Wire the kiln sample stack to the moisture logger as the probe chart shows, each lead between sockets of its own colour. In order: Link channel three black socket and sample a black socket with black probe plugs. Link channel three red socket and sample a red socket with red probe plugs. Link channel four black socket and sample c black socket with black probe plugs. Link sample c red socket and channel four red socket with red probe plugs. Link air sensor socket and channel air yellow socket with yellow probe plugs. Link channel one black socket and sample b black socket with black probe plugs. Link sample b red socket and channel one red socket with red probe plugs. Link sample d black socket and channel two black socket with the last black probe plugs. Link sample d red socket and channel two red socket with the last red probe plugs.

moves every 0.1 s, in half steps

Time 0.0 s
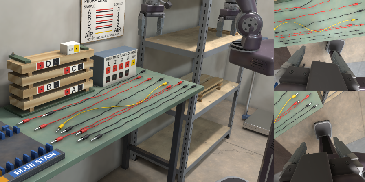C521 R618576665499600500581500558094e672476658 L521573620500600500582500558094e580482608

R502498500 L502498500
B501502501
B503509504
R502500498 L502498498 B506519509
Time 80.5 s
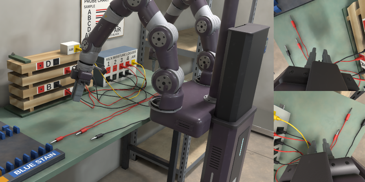C521 R538637689502596527599500490024e567528642 L448635562474596489459499591024e505528552

R579512533506542499500e514502521 L529516457497460504500
R583514536509542498500e514504523 L529516457497460505500
R586514536509540496500e517506526 L530518455494462507500
R592514539509540496500 L533518452492462507500e498504498
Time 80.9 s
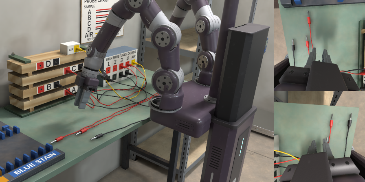C521 R556641697512595530592501461024e571528647 L453639552475595479435500576024e506528551

R590514539509538496500 L533518452495464505500
R583512534507532495500 L530518453495468505500
R568508528505524495500 L527514461495474503500
R549506520505514497500 L523510470496484501500
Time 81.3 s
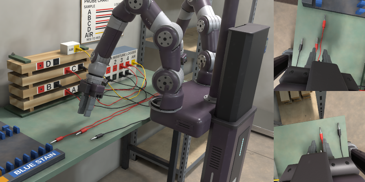C521 R571643704520593530582500443024e575530653 L459643544478593471420500560024e506529550

R530506512503506496500 L514508480498492502500
R513506505 L506508491
L503506496
R500502498
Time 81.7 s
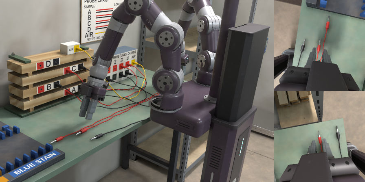C521 R574644705522593530581500442024e576532655 L460644542478593470419500558024e506531550

hold
hold
hold
R500504498e503508496 L499514496500498500497e496514499
R500512498 L497530493
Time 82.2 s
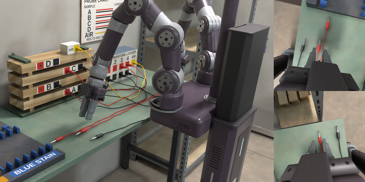C521 R574645705522593530581500442024e576532655 L460645542478593470419500558023e505532550

R499516496 L500540492500498500500
R499516496 L499540494
R499520496500500502500 L501536496
R498520498 L501524496500500500500
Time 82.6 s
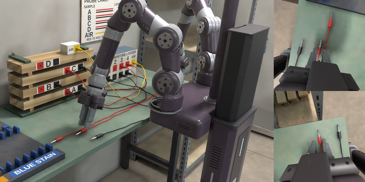C521 R573649704522593530581500442024e575535656 L460654541479593469418500557021e500538550

R500518498 L500514498
R501518496 L502508498
R501518496
R500518498
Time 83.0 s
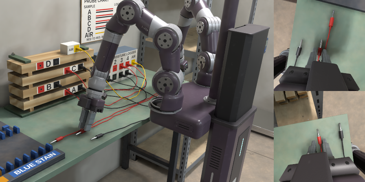C521 R573654704522593530581500442024e574538659 L460656540479593469418500557021e499540551

R500520498 L503498496
R500520498 L505500497
R502514498 L506504501
R502508500 L505508505
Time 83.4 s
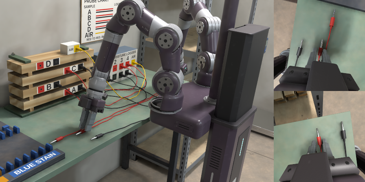C521 R573658704522593530581500442024e573541661 L460657540479593469418500557021e499540551

R502504498 L503510505
R500502498 L504510503
hold
hold
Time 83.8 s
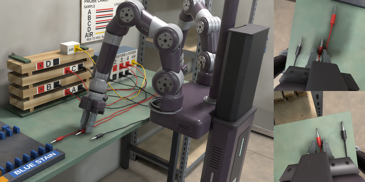C521 R573658704521593530581500442024e573542661 L461659541479593469418500557021e499541552

R500500500500500500476 L500500500500500500479
hold
hold
hold
R502496498 L502496498
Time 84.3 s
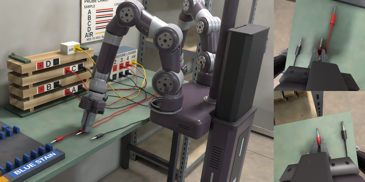C521 R573658704522593531581500442012e573542661 L461659541479593469418500557012e499541552

R498478498500498500500 L500480500500502500500
R491456496500494500500 L495460503502506500500
R468438487500484500500 L490448508505516497500
R445432478500472500500 L483448515505528495500
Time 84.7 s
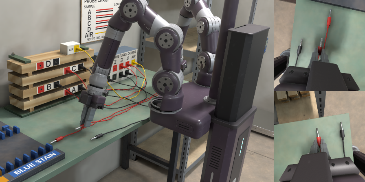C521 R572652704521593531583500445012e573536656 L460653542478593471420499560012e502536550

R430440475500464500500 L476456519505536495500
R426454472500464500500 L471464521505538495500
R426466470500462502500 L471470523506538493500
R429474469498462502500 L471474523505536495500
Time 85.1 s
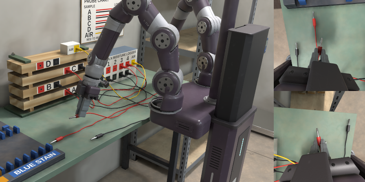C521 R555640697511592537595500470012e572529646 L454644547475595482441500580012e504530549

R431478467498462502500 L473476523503538495500
R434482466500462500500 L473478523503538496500
R434486466500462500500 L473482523503538496500
R436488464498462502500 L473484523502538498500
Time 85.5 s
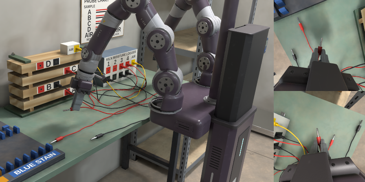C521 R542637692503592538600500493012e569527640 L449640552475596489461500592012e503528548

R438490465498462502500 L473486523500538498500
R438490465500462502500 L472484525500538500500
R436490464500460502500 L470486524500538500500
R436490464500460502500 L470486524502538502500
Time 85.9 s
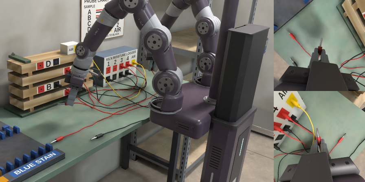C521 R527634683491593537597500524012e567527636 L442637557474597497491500600012e501529549

R436490464500462500500 L470488524501538504500
R436490464500462500500 L470486524501538506500
R434492462498462502500 L470488524501538506500
R430492461498462502500 L468488526503538507500
